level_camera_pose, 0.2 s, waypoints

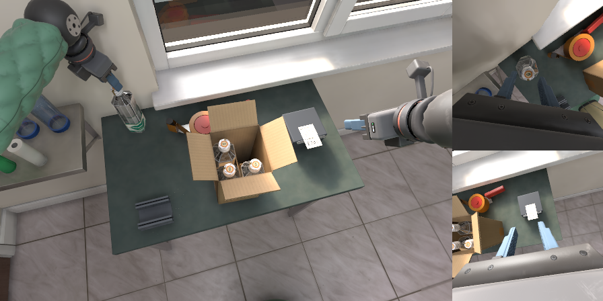R 308 474 281, -13 87 48, 97 0 26, 44. L -295 554 442, 9 99 14, 84 0 -54, 44. Base. Camera 805, 3 91 40, 100 -3 0
R577619320487587548597500526044 L426639360509599514584500446044 B500500500

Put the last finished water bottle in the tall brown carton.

L427645361509599514584500446044
